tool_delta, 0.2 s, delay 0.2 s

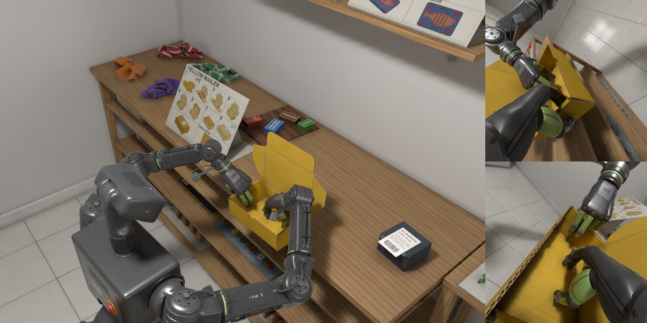R 115 1164 1167, 10 99 11, -66 -2 75, 52, tips 15 13 124, 24 80 125, 7 79 125, -10 40 66, -22 39 60. L -9 1144 1258, 22 94 26, -69 -3 72, 21, tips 17 -35 123, 24 -72 125, 6 -71 124, -10 -41 62, -21 -40 56. Base. Camera 2022, 0 61 79, 100 0 0

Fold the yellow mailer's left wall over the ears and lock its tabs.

R502499510503500499501t500502500i502504500m500500500r500500500l500500500 L497502497519500493483t499488496i499509498m500507498r500500499l500500498 B500500500
